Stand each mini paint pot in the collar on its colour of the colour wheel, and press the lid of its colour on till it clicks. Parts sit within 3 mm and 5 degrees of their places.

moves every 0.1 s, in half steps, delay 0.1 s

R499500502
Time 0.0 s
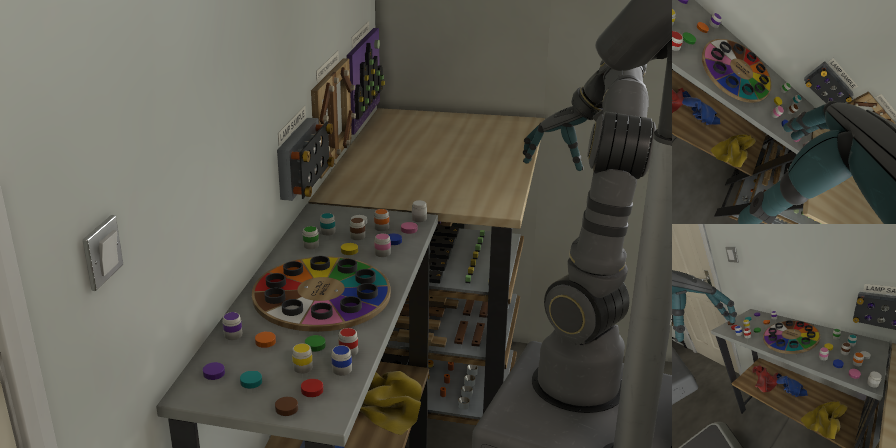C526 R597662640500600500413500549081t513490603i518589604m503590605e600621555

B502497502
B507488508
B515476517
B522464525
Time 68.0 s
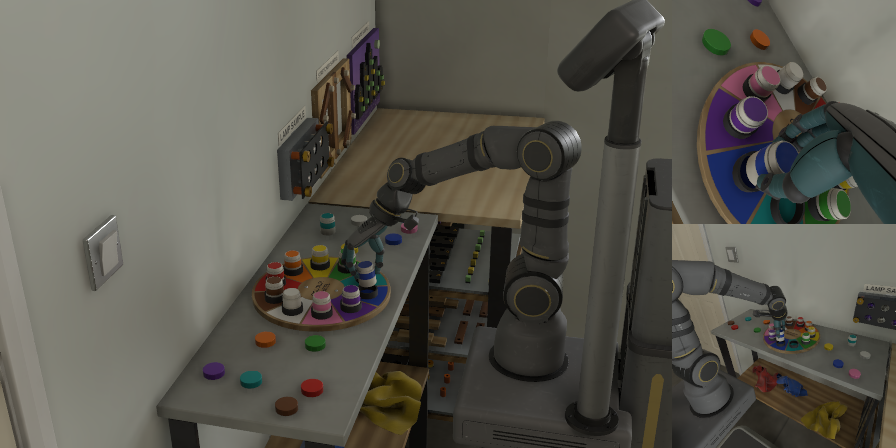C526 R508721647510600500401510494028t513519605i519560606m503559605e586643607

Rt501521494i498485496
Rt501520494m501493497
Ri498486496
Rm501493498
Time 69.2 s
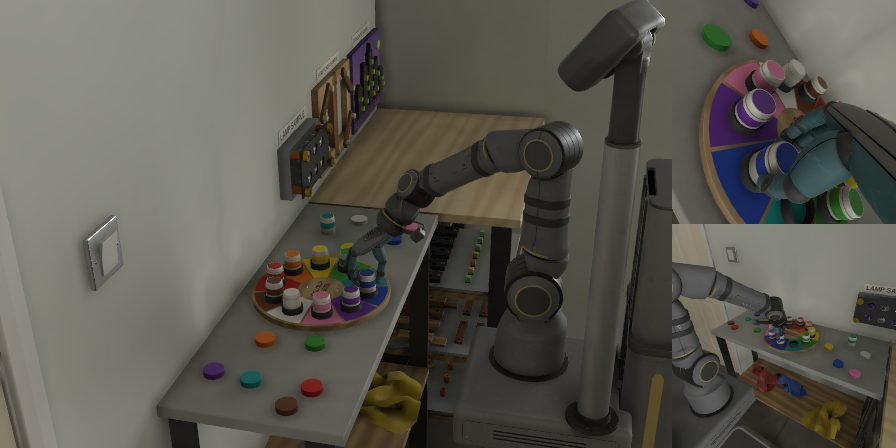C526 R508726647500600499400500494029t513518604i518560605m503559605e587643608

Rt500506499i500496499m500498499
Rt500499500i500501500m500501500
Rt500499500i500501500
R498498501t500499500i500502500m500502500
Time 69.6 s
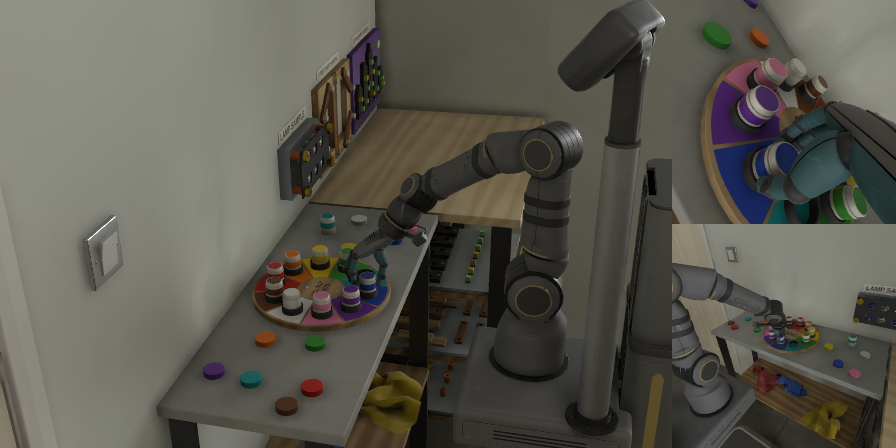C526 R508727647499600500400499494032t513516605i518561605m503561605e587643608

Rt500498500i500502500m500502500
Rt500495500i500506500m500506500
Rt500492500i500508500m500508500
Rt500494500i500506500m501507500
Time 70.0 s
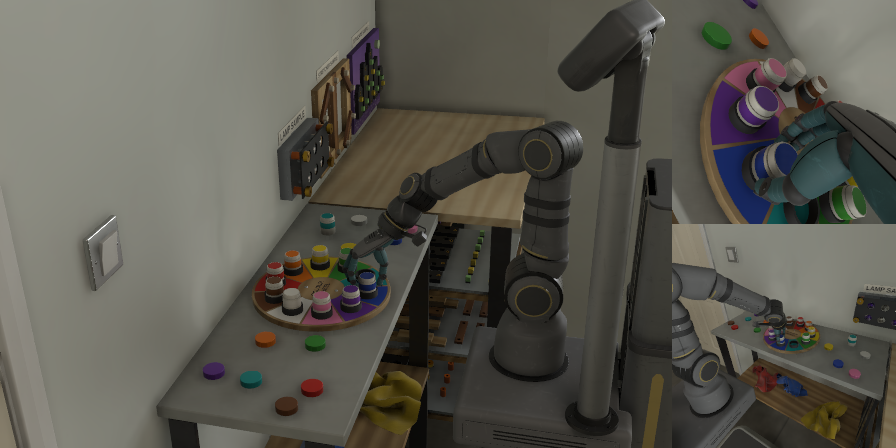C526 R508727647499600500400499494039t513513605i518565606m503565605e587643608

hold
R500496500t500499500
R500476500
R500452503t500499500i500501500m500501500
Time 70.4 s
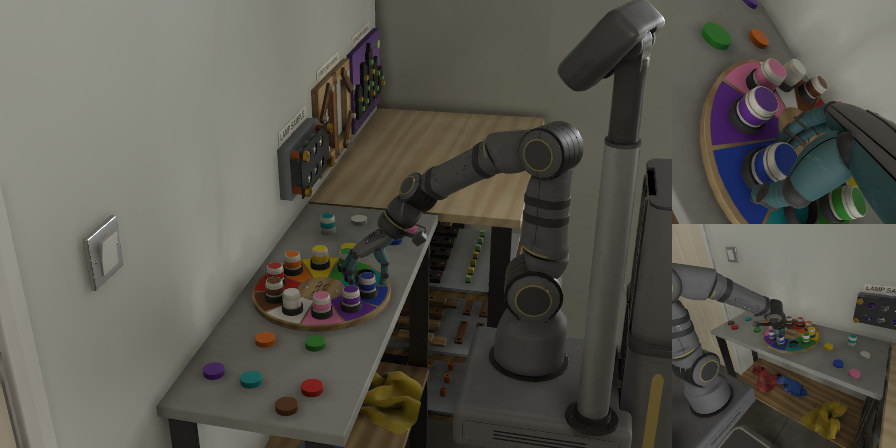C526 R508727647499600500400499494048t513509605i518569606m504570605e587643608

R503424516497504500500
R505410535497510500500
R512418568496522501500
R516436595496530501500
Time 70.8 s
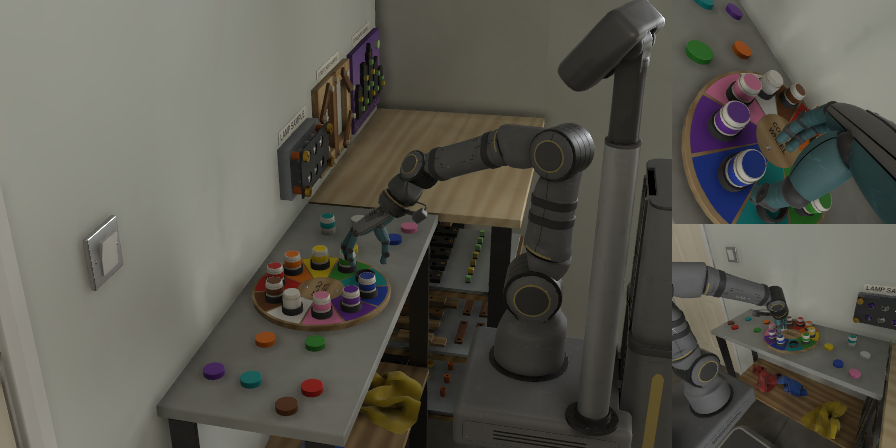C526 R509714650498600499400498497050t513508605i518570606m504571605e591643606

R514462618494538502500
R510482629494542502500
R500494632493544504500
R490498633493544504500
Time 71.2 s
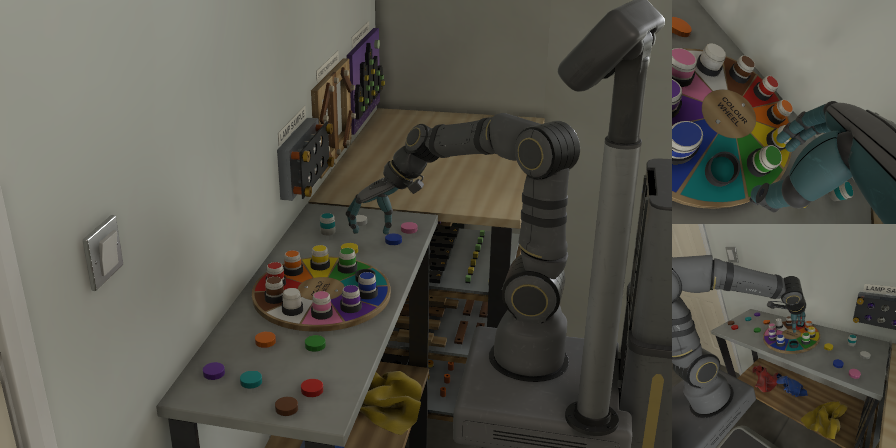C526 R511707671496600495402497520050t513508605i518570606m504571605e586643608

R478500630494544502500
R466502629494544502500
R457502627494546502500
R451502623494546505500
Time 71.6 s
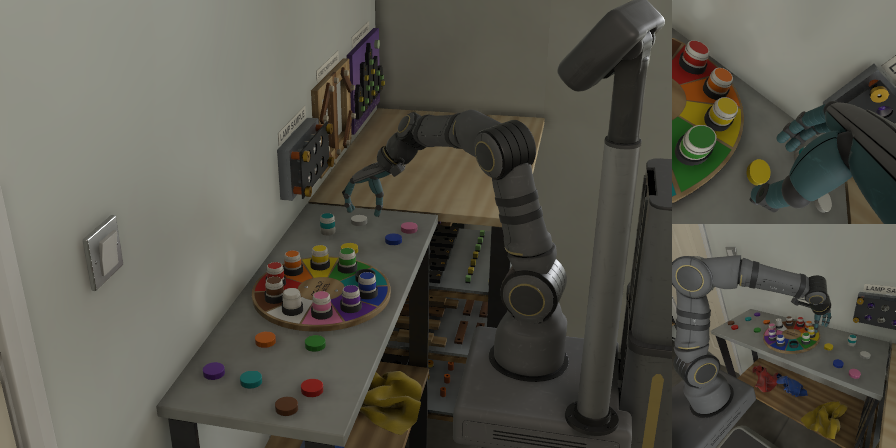C526 R507707693493599492411498546050t513508605i518570606m504571605e569645617

R446502620495546504500
R442504618495544504500
R441506611495540504500
R445508600495536504500
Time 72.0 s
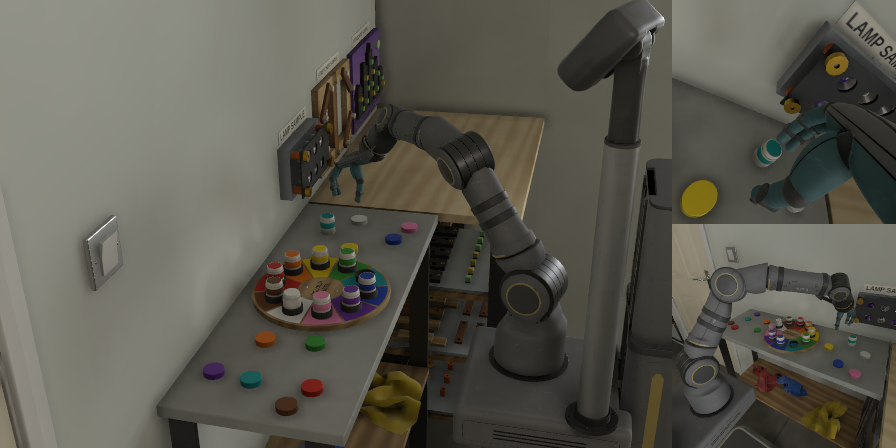C526 R498707714489599490427499568050t513508605i518570606m504571605e554655629

R457514577495530504500
R466520554497522503500
R477528529
R486534511501506502500
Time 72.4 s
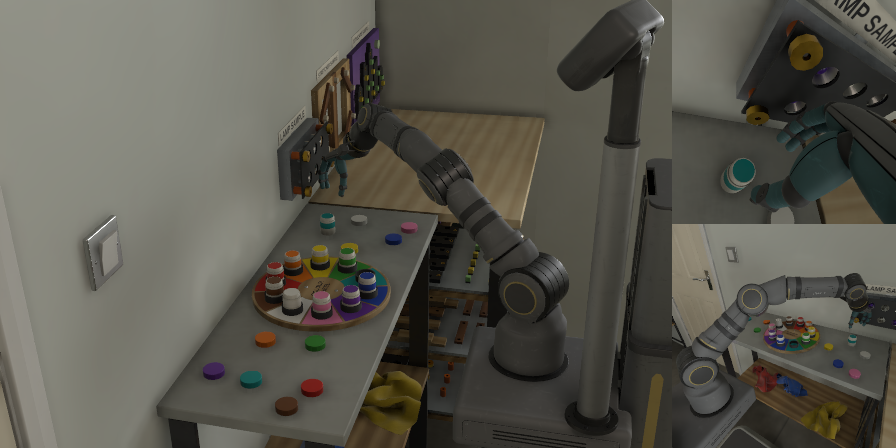C526 R491710727487598489439501579050t513508605i518570606m504571605e546668641

R493540501
R493542495
R493542495
R493538495
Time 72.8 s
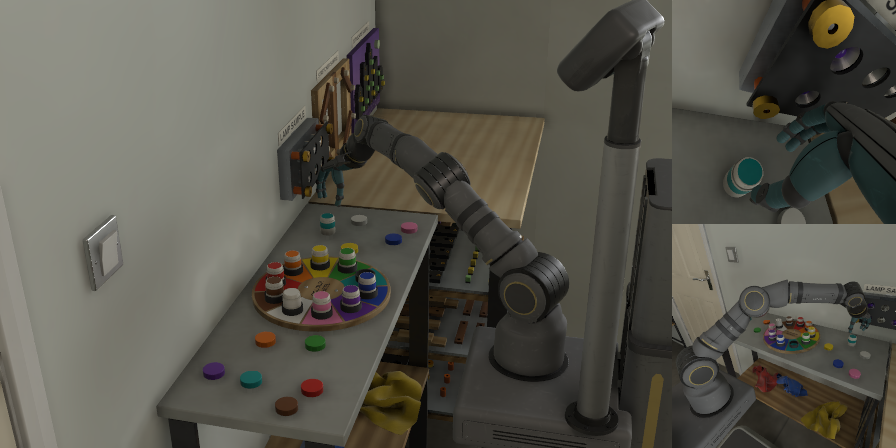C526 R489717728486598490441500580050t513508605i518570606m504571605e545670641

R496526495
hold
hold
hold
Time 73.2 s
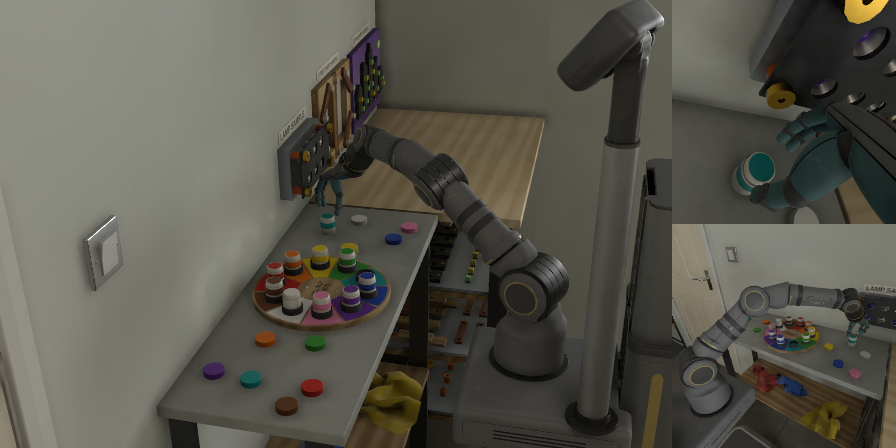C526 R488721727486598490440500580050t513508605i518570606m504571605e544670641

R499518498
R496536495
R493548495
R493544495t500502500i500498500m500497500
R495532497t500508500i500492500m500491500
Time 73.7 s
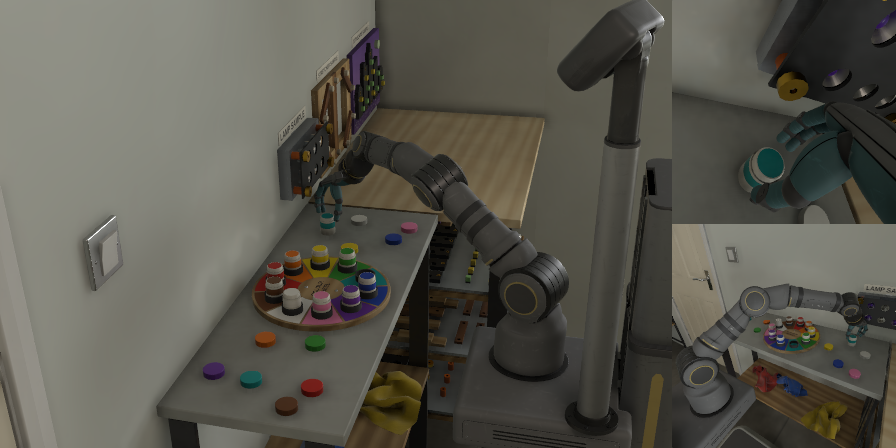C526 R488726727486598490440500580050t513508605i518570606m504571605e543671641

R497518497t500512500i500488500m500488500
R500508500t500511500i500489500m500489500
R500502500t500504500i500494500m500494500
R501492502t500506499i499495499m500498499
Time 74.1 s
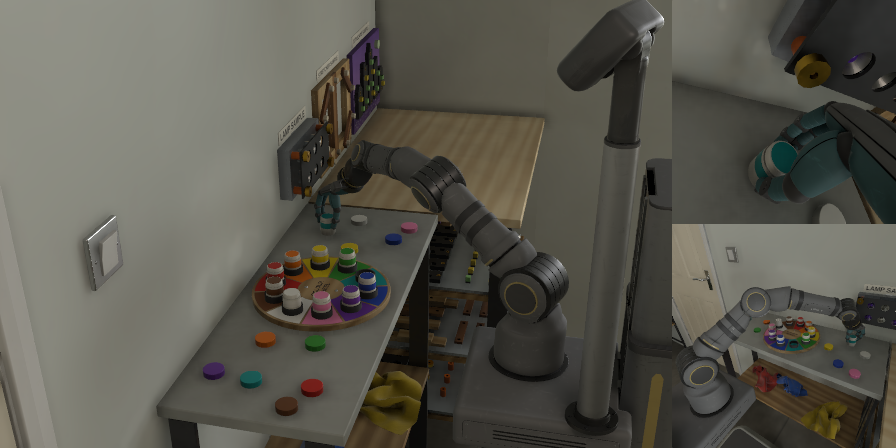C526 R487730726486598490440500580032t513516605i518561606m504561606e543672641

R504478502t502523493i499485495m500493497
R505462503t504537485i499477491m500489495
R507450505t504536484i499477491m500488495
R508444506t504534487i499477492m501487496
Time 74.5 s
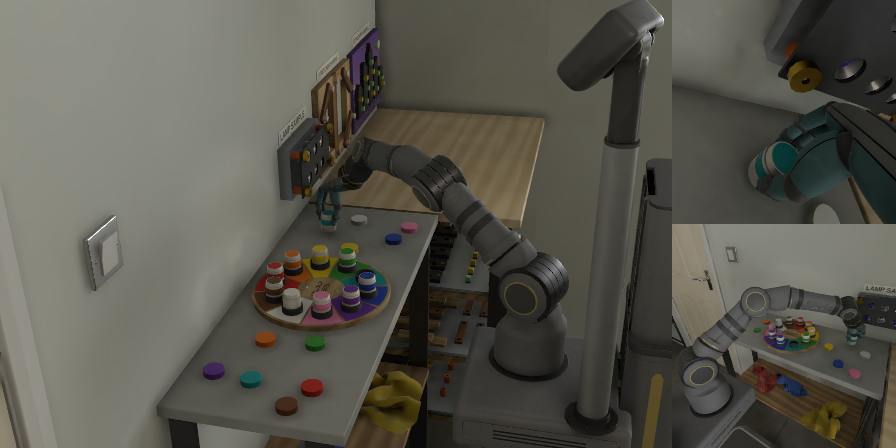C526 R488727726486598490441500580028t513518604i518559605m503560605e543671641

R508442506t502526492i499482495m501489497
R508442506t502522493i499484495m501491497
R508444501499498498500t502519495i498487497m500492498e503498500
R516454482499492498500t501515496i498490497m500494498
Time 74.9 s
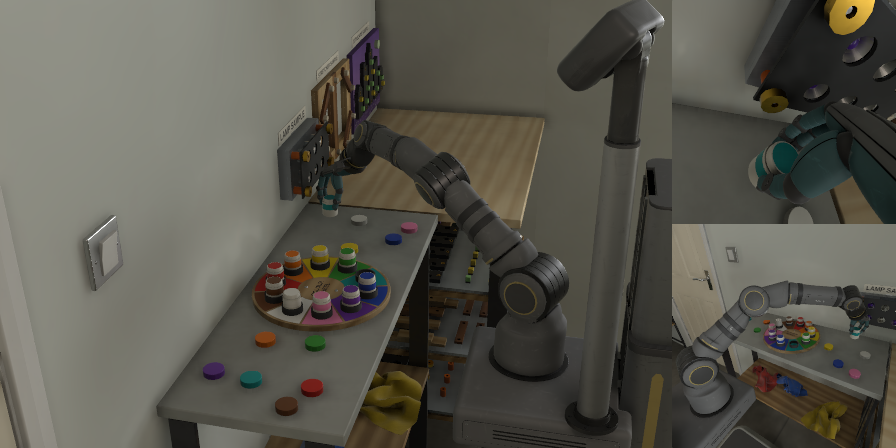C526 R489718728486598490441500580028t512518604i519558605m503560605e545670641

R523466452499486498500t501513497i499491498
R535476419499474498500t501512498i499492498m501495499
R546486395497462497500t501516496i499490497m501494498
R550492381498454494500t502523494i499485496m501492498
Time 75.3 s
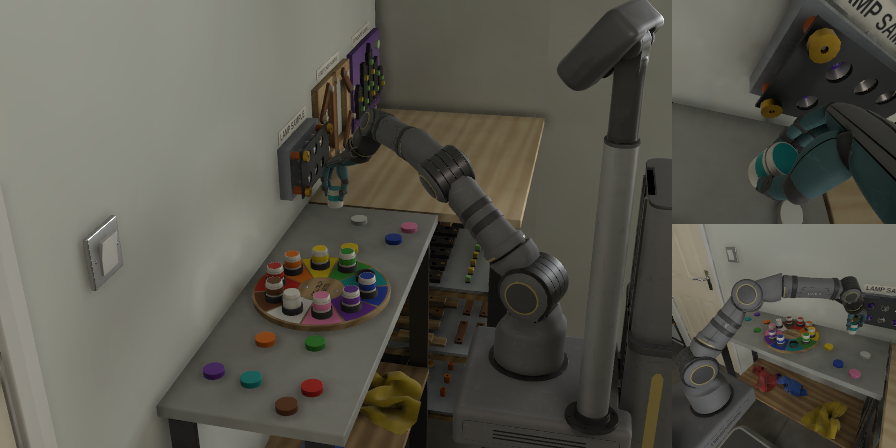C526 R493711721487599488435500576030t512517604i518559605m503559605e547663636

R547498375496452493500t503527492i499483495m501490497
R540498373496452493500t503531489i499481493m500489496
R536500371495452494500
R528502368495452494500t503529490i499482494
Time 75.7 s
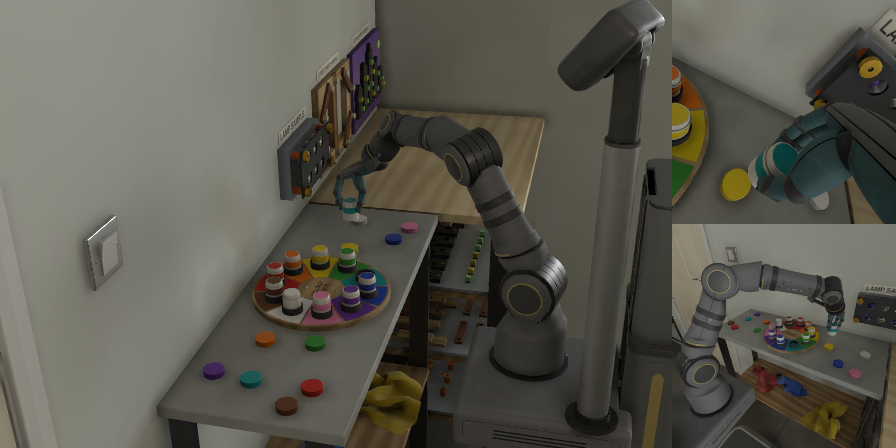C526 R501710700494599485417503555029t512517604i518558605m503559605e558651624

R523506367495452494500t503528491
R514516372496452493500t503527492i499483495m501490497
R510528383498452494500t502525492i499484495m501491497
R504544408498456494500t502522494i500486496m501492498
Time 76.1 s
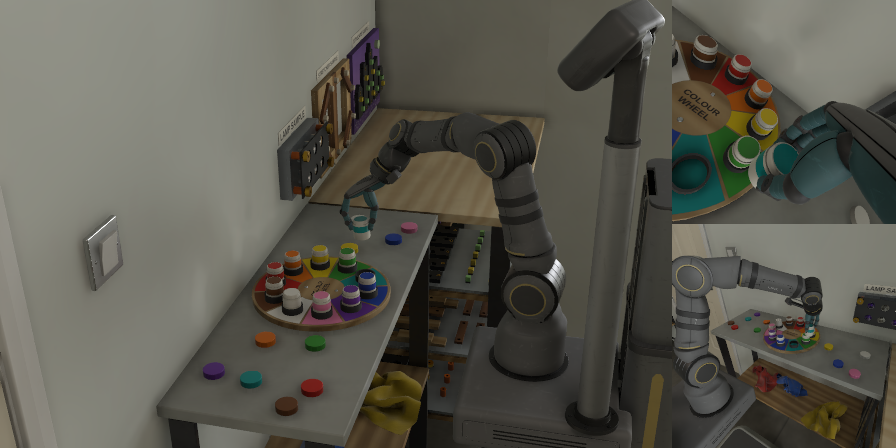C526 R506711676502598482405507529028t513518605i518558605m502559605e570645615

R502552436496462495500t501520495i500487497m501493498
R500548466496474495500t501519495i500488497
R499536486t501516496i499490497m501494498
R500520497t501513497i499492498m501495498
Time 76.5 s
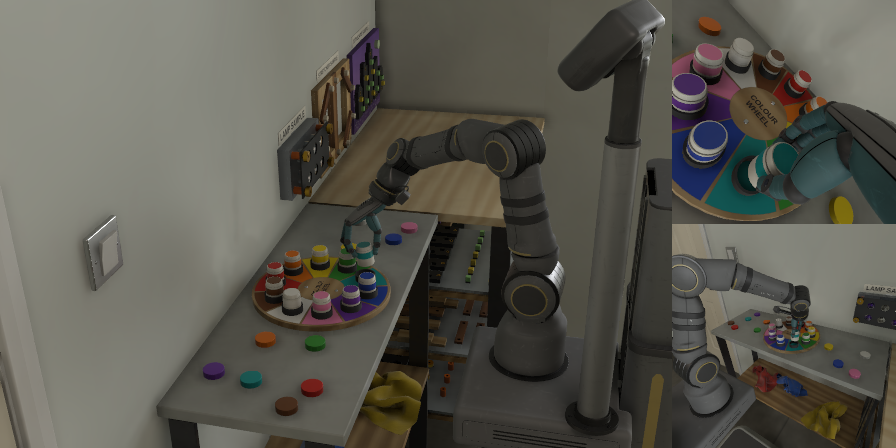C526 R507719663509598482401510506029t512517605i518558605m503559606e572644613

Rt501514497i499491498m501494498
Rt501517496i499489497m501493498
Rt501520495i499487497
Rt502521494i499487496m500492497
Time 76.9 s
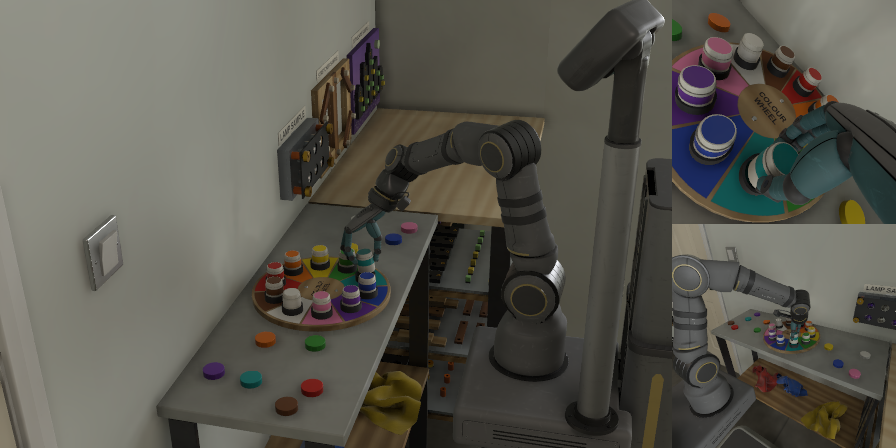C526 R507722663510598482401511504029t512517604i518559605m503559605e570644614

R498500501
R499506498504500502500
R497510497508500504500
R499514496508500506500t502522494i499487496
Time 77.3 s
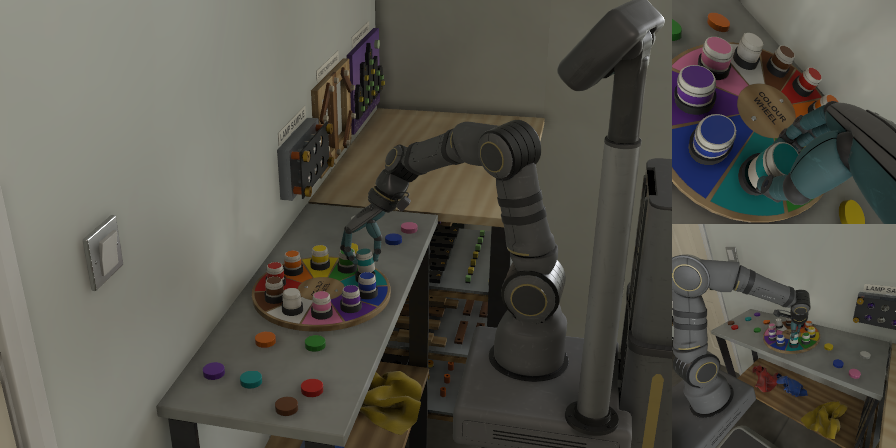C526 R507722663510598482401511504029t512517604i518558605m503559605e571644614

R500514497505500512500i499486496
R504514499503500516500
R506514501501500517500
R506514501
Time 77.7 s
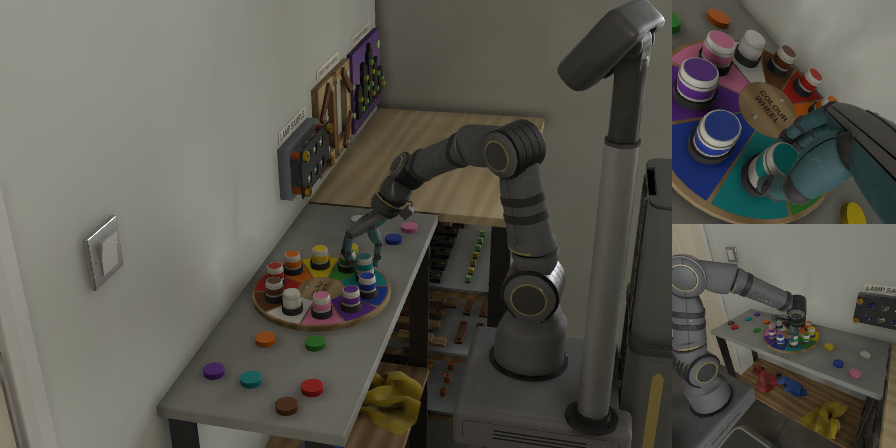C526 R507725662503599486400504504029t512517604i518558605m503559605e573644613

R501514502t501516496i499490497m501494498
Rt500506499i500497499m500498499
R500502500t500499500i500501500m500501500
Rt500499500i500501500m500501500
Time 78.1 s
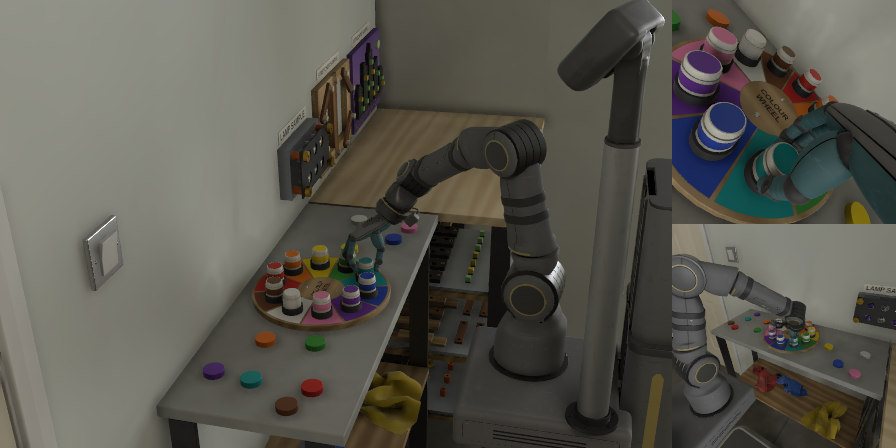C526 R507727662499599486400499504030t512517604i518559605m503560605e573644614

Rt500498500i500501500m500502500
Rt500498500i500502500m500502500
Rt500495500i500506500m500506500
Rt500493500i500509500m500508500
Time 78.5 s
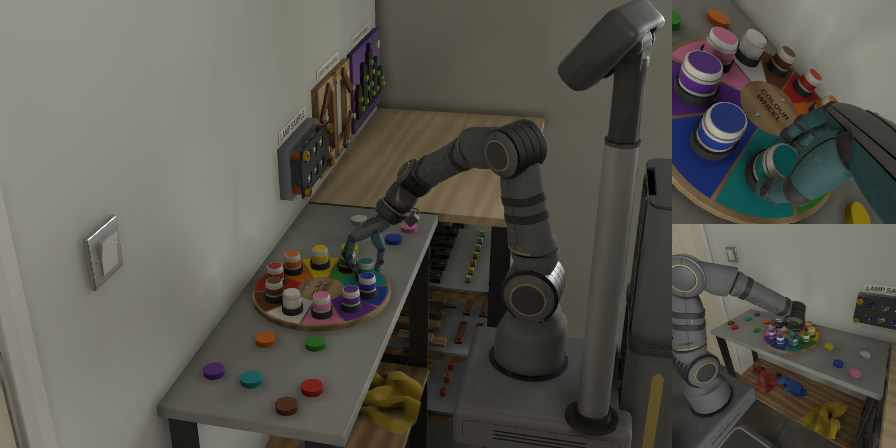C526 R508727662499599486400499504034t512515604i518561605m503562605e573644613

Rt501495500
Rm501504500
R498496501
R498478501
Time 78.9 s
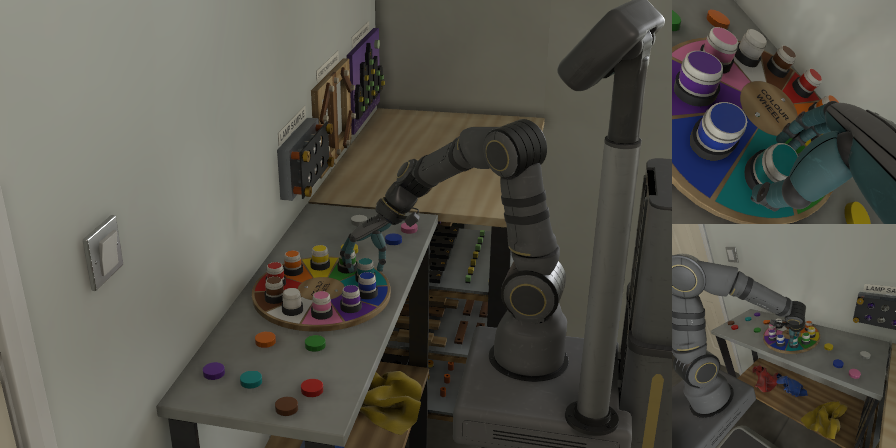C526 R508727662499599486400499504048t513509604i518569605m503569605e573644613

R499458506500502500500t500498500i500502500m500502500
R493442526503508500500i500503500
R489442553504516499500t500498500m500502500
R482456582509526498500
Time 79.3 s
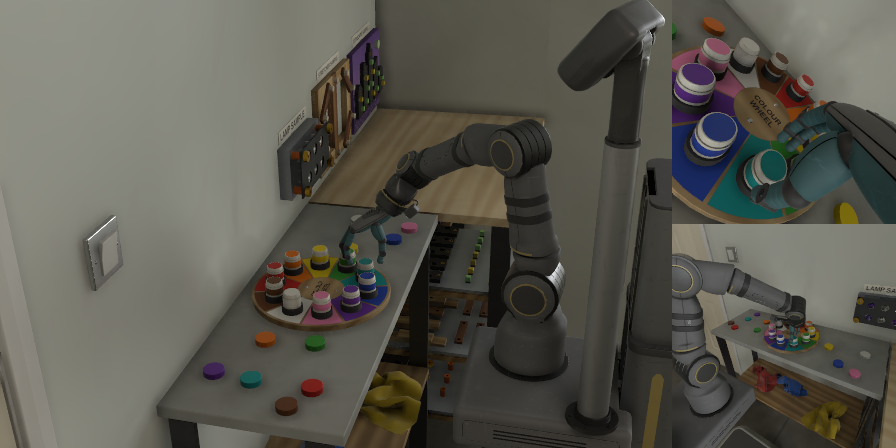C526 R507721663499599487400499506051t513508604i518571605m504571605e575644613

R479474600510532497500
R475490611510536497500
R474502613510536497500
R477518610510534497500
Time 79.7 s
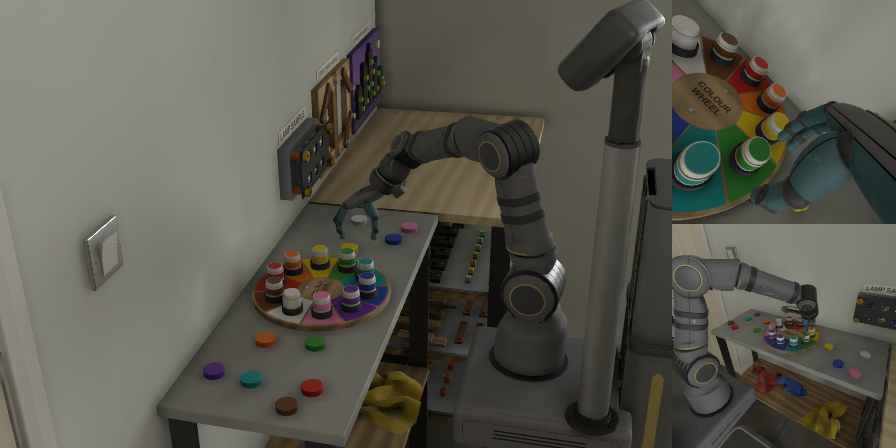C526 R504715679499600492403500523053t513507604i518572605m504572605e569645616

R479530600513532497500e436532535
R484544578510524497500
R488550551507516499500
R495546528
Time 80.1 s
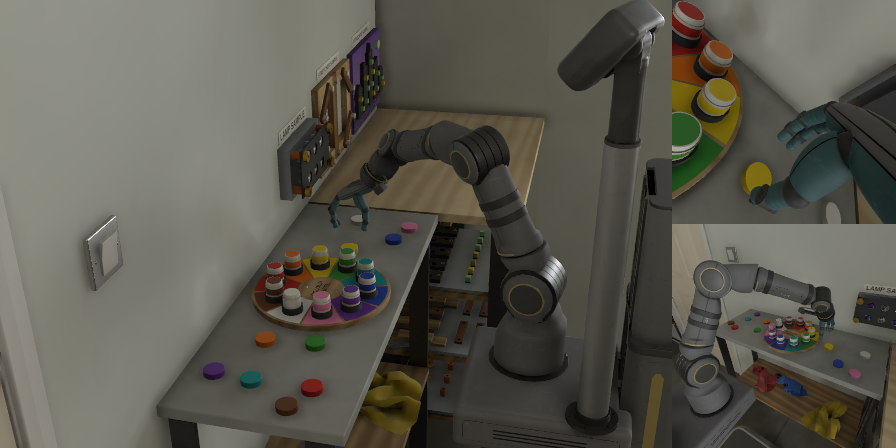C526 R500719697500600498409501541053t513507604i518572605m504572605e558650622

R497534513503504500500
hold
R500508500
hold
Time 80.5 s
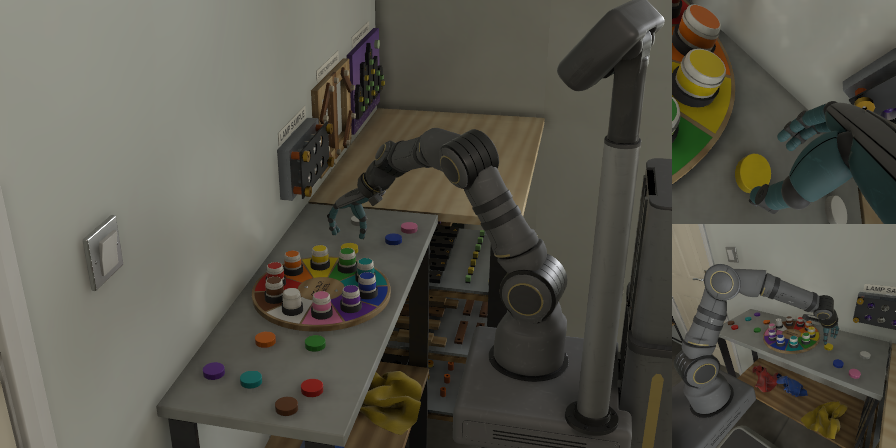C526 R500726701500600500410500544053t513507604i518572605m504572605e555653625

hold
hold
R500520500
R500538500
R500548500
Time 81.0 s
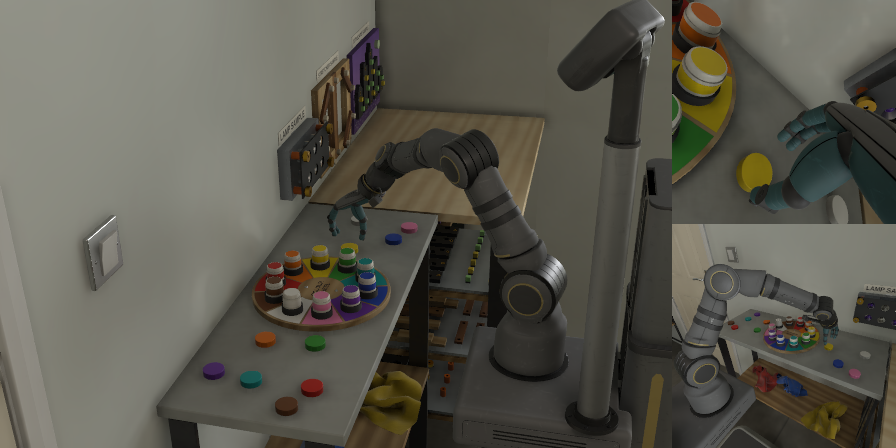C526 R500727701500600500410500544053t513507604i518572605m504572605e554653625

R500542500
R500528500
R501516502t500503500i499497500m500497500
Rt500509500i499491500m500492500
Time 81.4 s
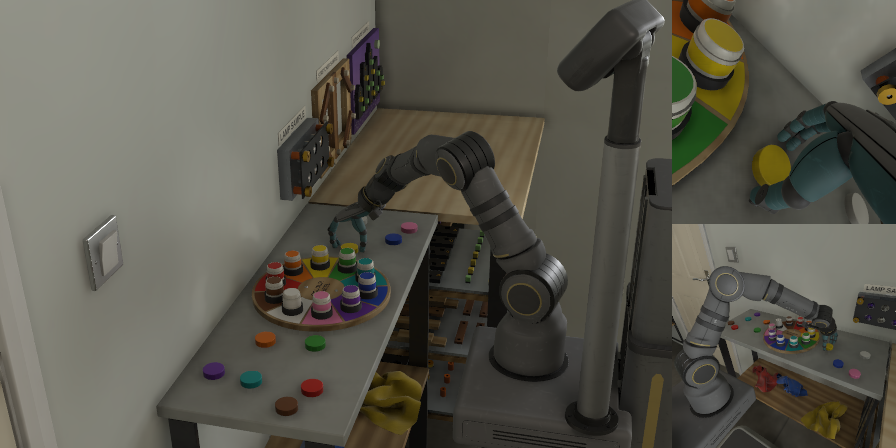C526 R500734701500600500410500544053t513507604i518572605m504572605e553654627

R498502501t500512500i500488500m500488500
Rt500511500i500489500m500488500
Rt501515498i500491499m500495499
R499488498t503530490i499483495m500493497
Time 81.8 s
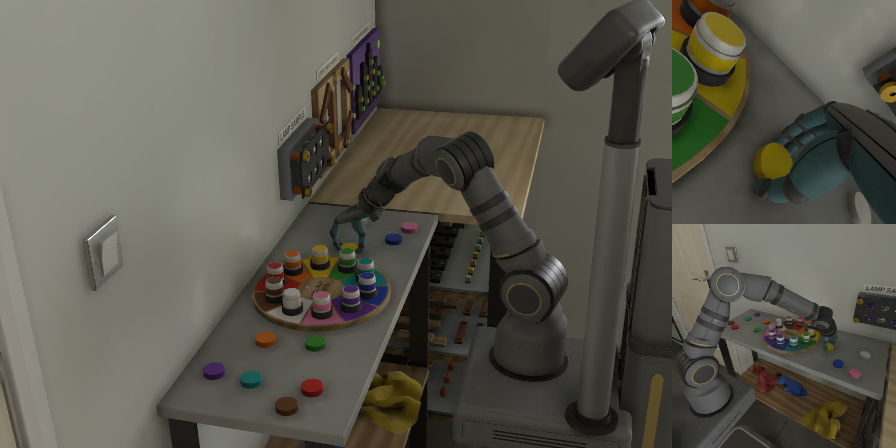C526 R500735701500600500410500544035t513514605i518563605m504562605e553655627

R499472498t504542482i499475491m500489495
R496446495t504539483m500488496
R490428488500502500500t503533487i499476492m501486496
R475420466500506500500t502527491i500480494m501489497
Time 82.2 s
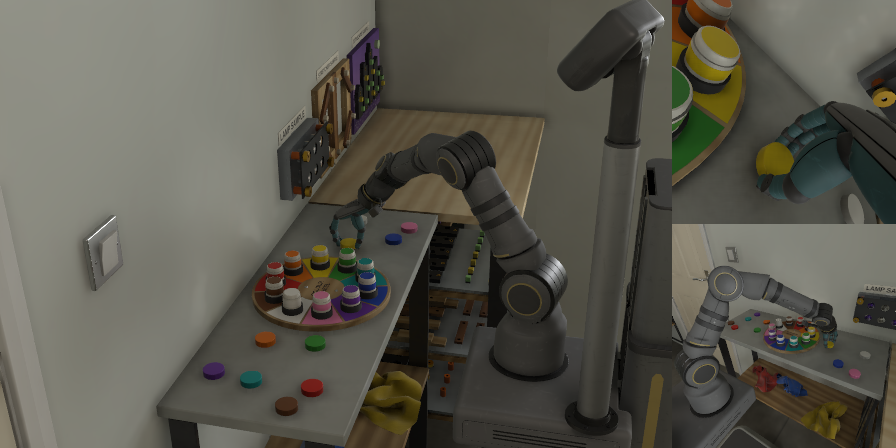C526 R499731701500600500410500544031t513519604i517562605m503563605e554654626

R457426445500508500500t502524492i500482495
R442450423500510500500t501521494i500485496m501491498
R436474416500512500500t501518495i499487497m500492498
R439496420500512500500i499488497m500493498
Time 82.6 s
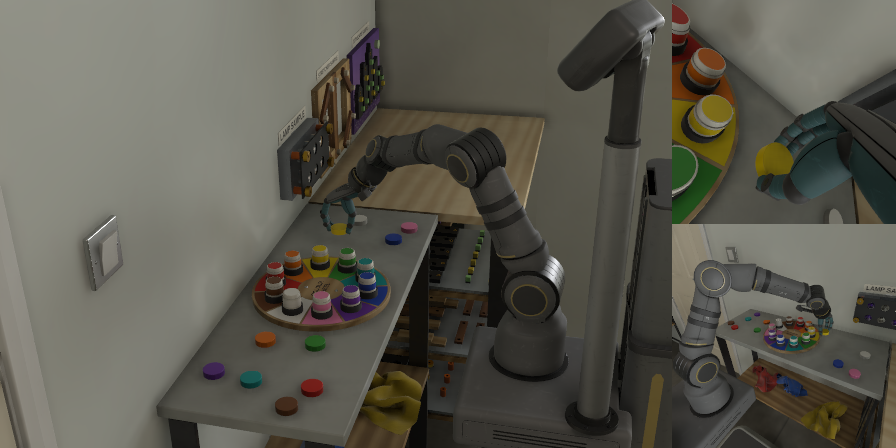C526 R493718692500600500412500548032t513518604i518562605m503563605e557650618

R449506436498510501500t501521495i500486497m500492498
R467514457t502526492i500483495m501490497
R481516477
R492512491t502521494i499486497m501492498
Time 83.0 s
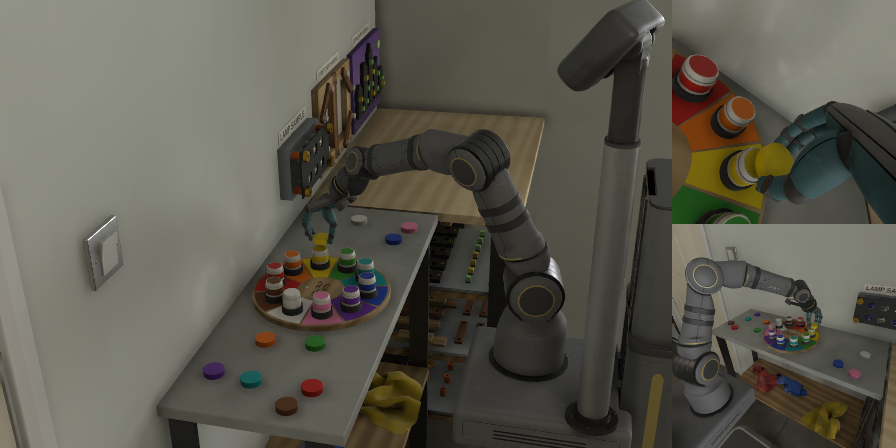C526 R484718680500600500415500553032t512517604i518561605m503562605e557649612

Rt502522494
R500502500m500492498
hold
hold
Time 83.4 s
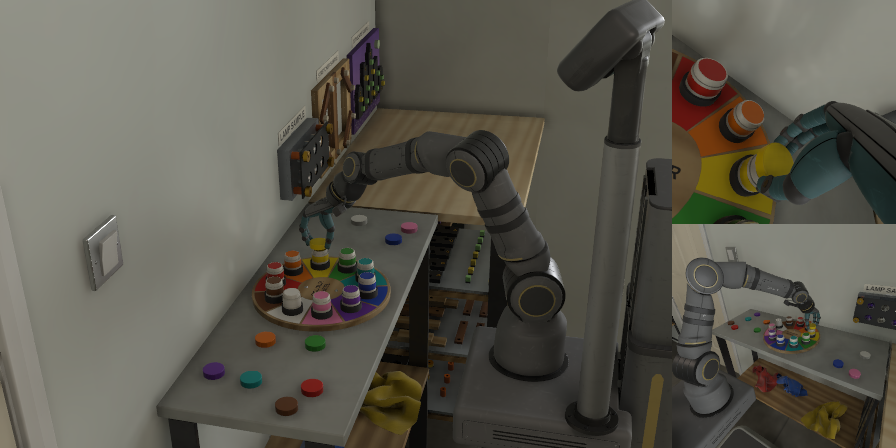C526 R483720679499600500416500553032t512517604i518562605m504563605e557649612

R500504500502500499500
R502506499
R502510499503500500500
R500512500
R500514500t503521495
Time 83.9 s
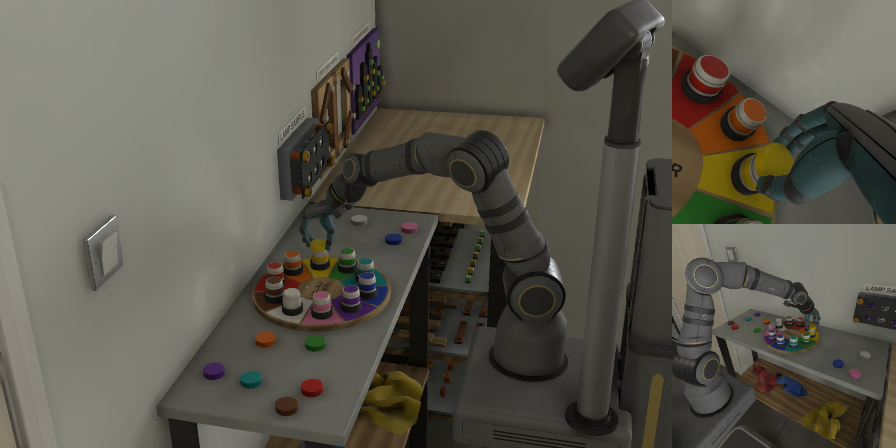C526 R483721679500600501416499553032t512517604i518562605m503563605e557649612

R498512501t502516497i499489498m500494499
Rt501505499i500496499m500498499
Rt499500500i500501500m500501500
Rt499499500i500502500m500502500
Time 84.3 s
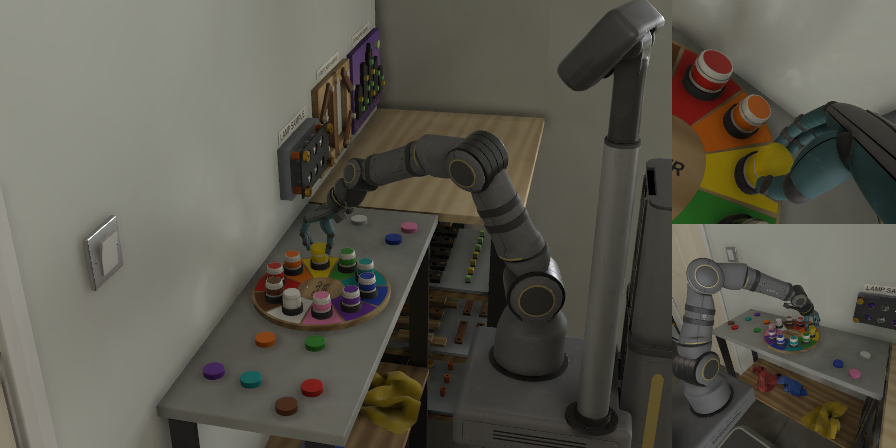C526 R483723679499600501416499554033t513516605i518562605m503562605e556649612

R501500502t500499500i500502500m500502500
Rt500498500i500502500m500503500
Rt500494500i500506500m500506500
Rt500493500i500506500
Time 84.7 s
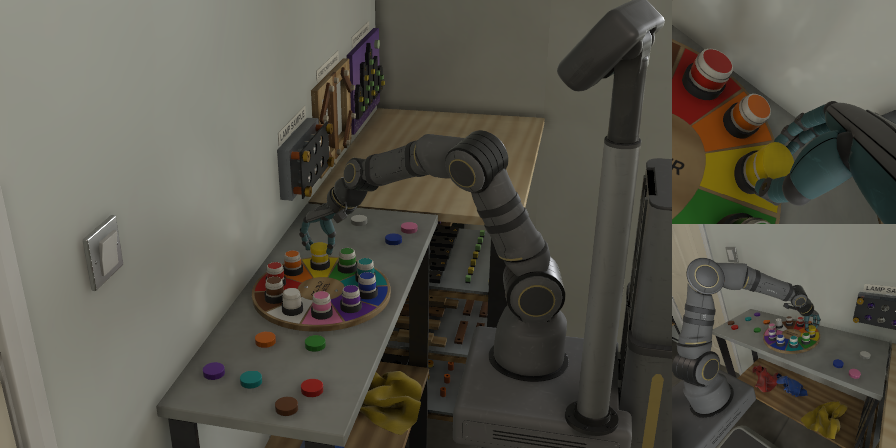C526 R483723679499600501416499553039t512514605i518565605m503566605e556649612

Rt500495500m500503500
R500496500t500498500i499502500
R500482500
R500468500t500504500i500497500m500497500
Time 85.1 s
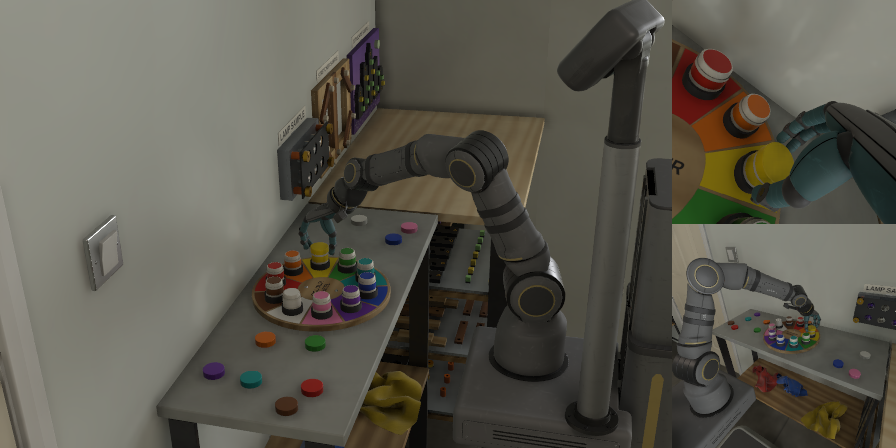C526 R483723679499600501416499553049t512509605i518570605m503570605e556649612

R498472501499500498500t500510500i500491500m500492500
R498486501t500512500i500488500m500488500e495502494
R500500503t500511500i500488500m500488500
Rt500511500i500491500m500489500
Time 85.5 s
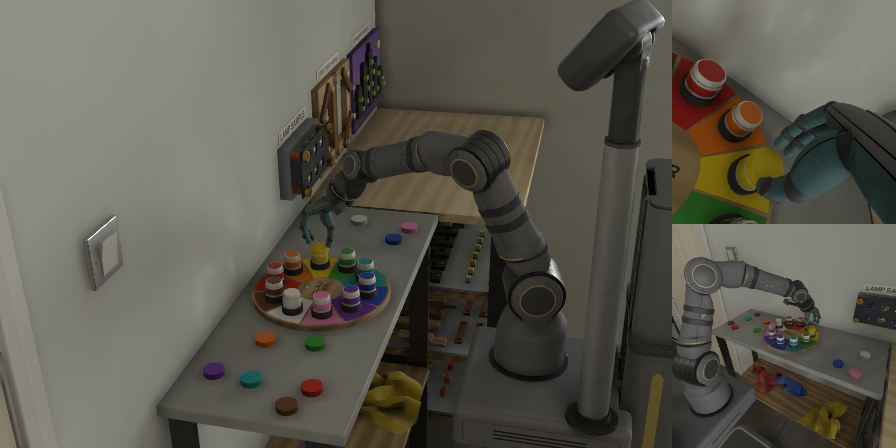C526 R483719679500600501416500554031t512518605i518561606m503561605e557648612

R500504503t501510498i500493498m501497499
R500504500t500501500i500497500m500499500
R500506500t500501500i500499500m501500500
R500508500t501513496i500491498m500494499
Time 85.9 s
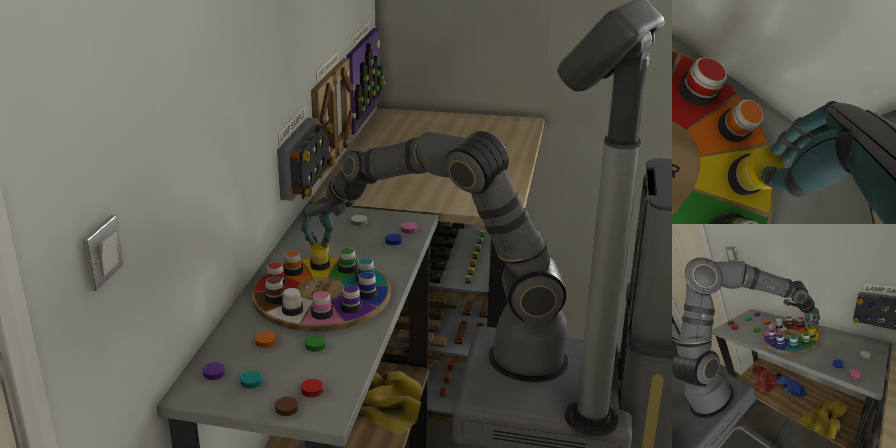C526 R483720679500600501415500553016t513526604i518553605m503555605e556649611

R498516501t500501500i500499500m500498500
R500524503t501506498i500496499m500498499
R501532502t501509497i499494498m500497499
R501538502499502498500t501511496i499493498
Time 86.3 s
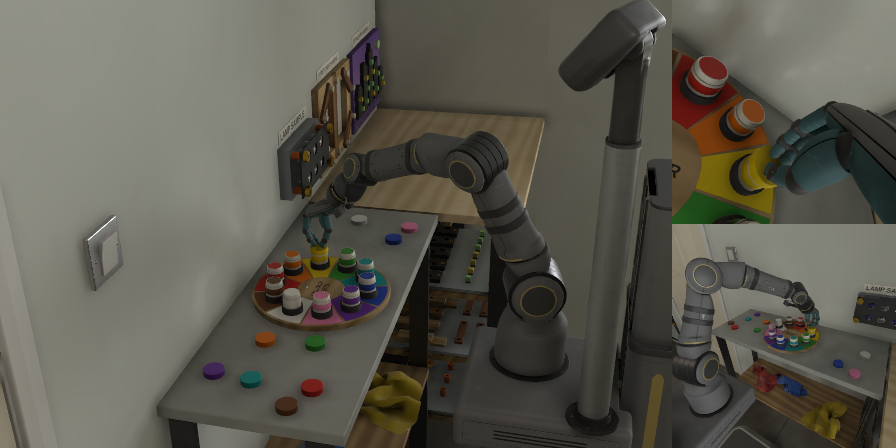C526 R483720679499600501416499553006t513531603i518548604m504551604e556649612

R500538500t501510497i499494498
R497538500t500506498i500498499
Rt500503500i500501501m500501501
Rt500501501i500502501m500502501
Rt500500501
R497532500t500499501
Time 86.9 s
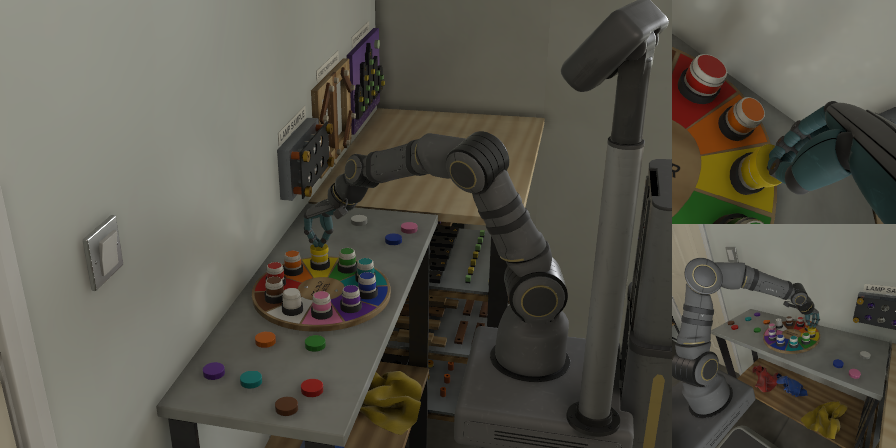C526 R483721679498600501416498554000t514536601i517544602m504549603e555649612

R497514500t499496502i500504502m500503502
R501492502t499491503i501508503m500505502
R512478511t499482503i501516503m500512502
R529468523t499475503i501523502m500518502
R557470544500502500500t500477501i500523500m500519501
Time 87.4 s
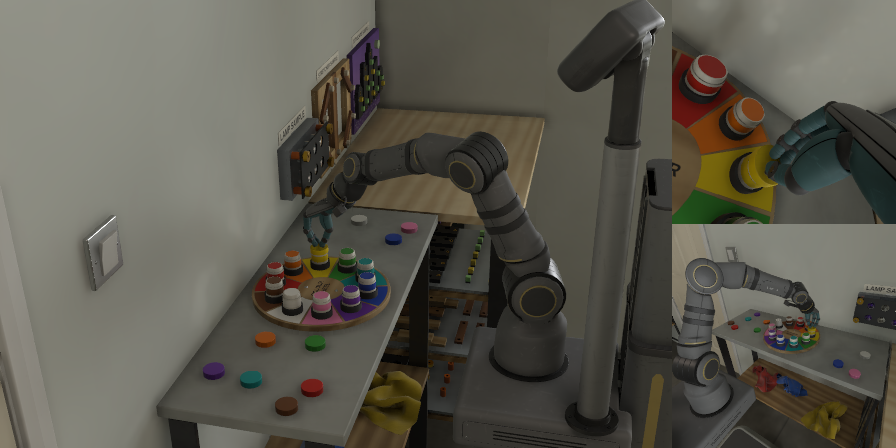C526 R484720679500600500416500554011t513529603i518551605m504553604e556649612

R578480560i500514500
R594490573500504500500
R601496578t500497500
R602500579500504500500
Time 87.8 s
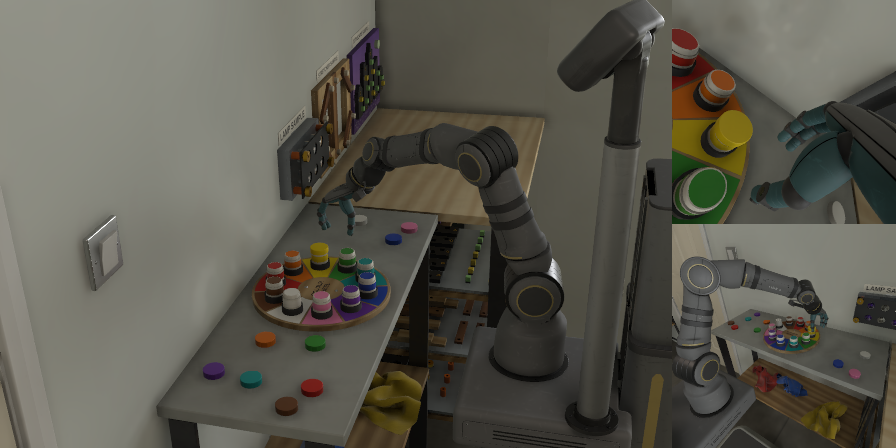C526 R496716689500600500417500555052t513507604i518572605m504572605e561647614

R603506581500504500500
R601516578
R594528573499504498500
R573538557
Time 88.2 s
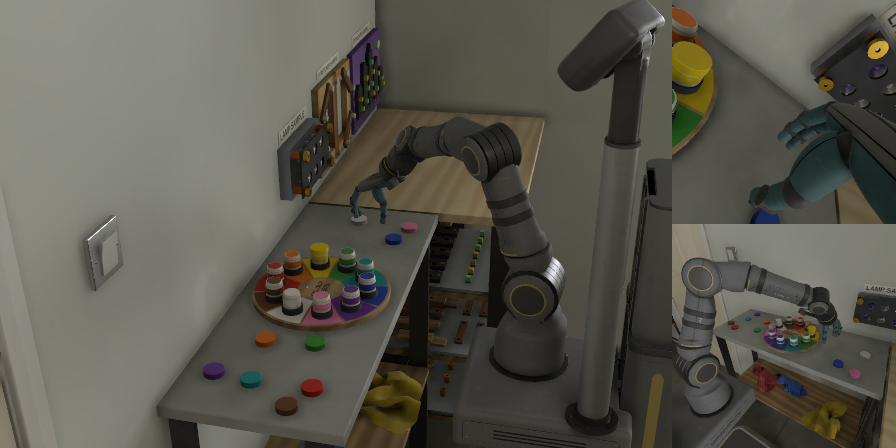C526 R514716703500600500418500557054t513506604i518572605m504572605e563648620

R552546540
R528544521
R515536511
R503520503
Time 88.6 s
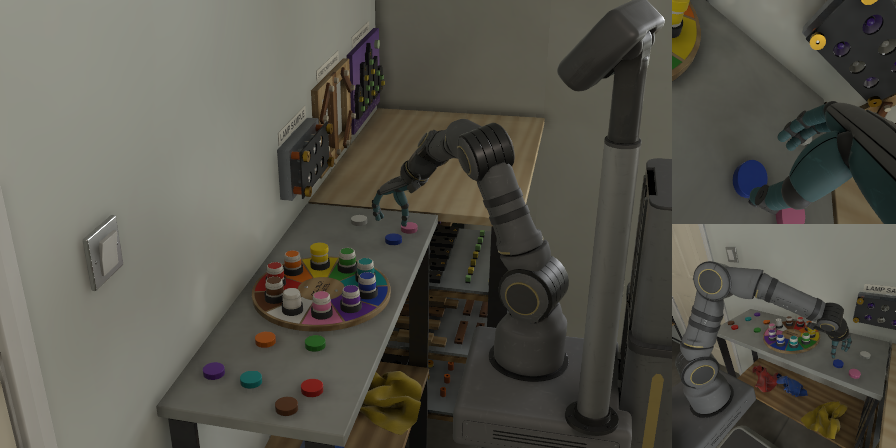C526 R525724711500600500418500558054t513506604i518572605m504572605e562650626

hold
hold
hold
hold
hold
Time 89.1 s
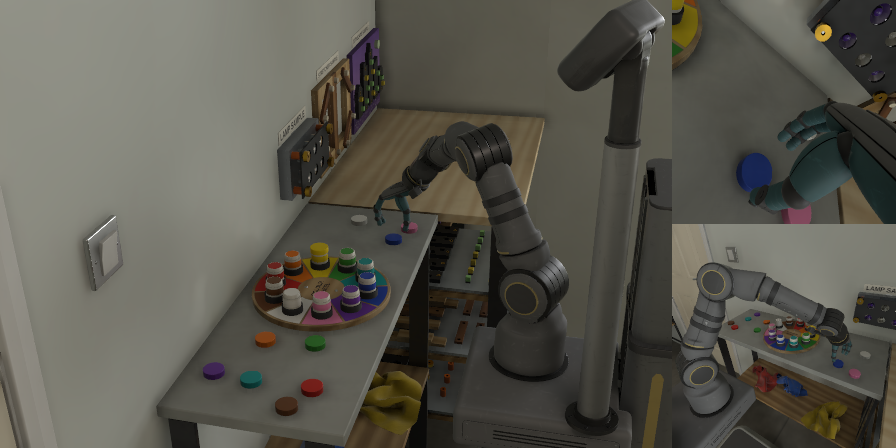C526 R525726711500600500418500558054t513506604i518572605m504572605e561651627

R500520500
R500538500e486508509
R500548503
R498542501
R500530500
